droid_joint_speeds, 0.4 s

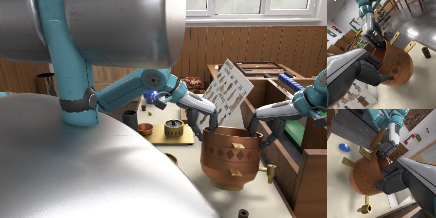R joints 98 15 -65 59 109 -79 -56, 611 -13 180, -2 14 -99, -13 98 15, 0, tips 16 41 123, 23 55 125, 6 55 125. L joints 74 42 -44 121 63 -79 21, 543 119 178, 10 -9 -99, -73 67 -13, 0, tips 17 -39 124, 25 -52 125, 9 -52 125. Torso joints 154. Base. Camera 29 -243 529, 64 65 -40, 71 -70 -1

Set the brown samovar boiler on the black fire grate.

[0.00, 0.33, -0.04, 0.70, -0.23, 0.33, 0.82, 0.99, 0.000, 0.000, 0.000, 0.000, 0.000, 0.000, 0.000, 0.000, 0.000, 0.11, -0.04, 0.08, -0.37, 0.49, 0.07, -0.74, 1.00, 0.000, 0.000, 0.000, 0.000, 0.000, 0.000, 0.000, 0.000, 0.000, 0.000, 0.000, 0.000, 0.000]
